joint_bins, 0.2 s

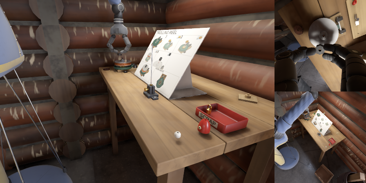R joints 120 -2 -123 99 -52 25 -138, 684 185 965, -1 0 -100, 85 -52 -1, 18, tips 0 -23 159, 15 18 160, -15 17 160. Torso joints 666. Base. Camera 404 -792 1083, 36 86 -36, 92 -38 0

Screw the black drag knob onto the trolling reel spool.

127 122 123 119 131 131 108 6 128 128 128 128 128 128 128 128 128 128 128 128 128
